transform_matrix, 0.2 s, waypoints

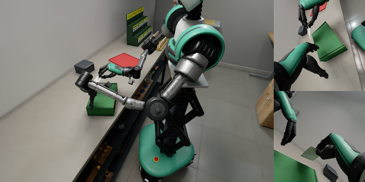R 494 26 1041, 82 1 -57, 57 4 82, 0, tips 15 40 124, 21 52 125, 4 54 125, -12 49 121, -27 51 109. L 509 204 997, 10 8 -99, -10 99 7, 96, tips 15 12 123, 21 -105 124, 4 -106 126, -13 -107 122, -28 -104 102. Base. Camera 261 836 1594, 1 -77 -63, -100 -3 3
right matrix: -0.029 0.567 0.823 0.494 0.999 0.043 0.006 0.026 -0.032 0.823 -0.567 1.041; gripper: 0.000; thumb: 0.015 0.040 0.124; index: 0.021 0.052 0.125; middle: 0.004 0.054 0.125; ring: -0.012 0.049 0.121; little: -0.027 0.051 0.109
left matrix: -0.990 -0.098 0.103 0.509 -0.091 0.993 0.077 0.204 -0.109 0.067 -0.992 0.997; gripper: 0.096; thumb: 0.015 0.012 0.123; index: 0.021 -0.105 0.124; middle: 0.004 -0.106 0.126; ring: -0.013 -0.107 0.122; little: -0.028 -0.104 0.102
base: 0.000 0.000 0.000

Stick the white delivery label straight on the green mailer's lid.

right matrix: -0.029 0.567 0.823 0.473 0.999 0.043 0.006 0.058 -0.032 0.823 -0.568 1.032; thumb: 0.016 0.044 0.123; index: 0.020 0.049 0.124; middle: 0.004 0.053 0.125; ring: -0.013 0.049 0.122
left matrix: -0.990 -0.099 0.103 0.509 -0.091 0.993 0.077 0.204 -0.110 0.066 -0.992 0.997; index: 0.021 -0.106 0.124; middle: 0.004 -0.106 0.125; little: -0.028 -0.104 0.103
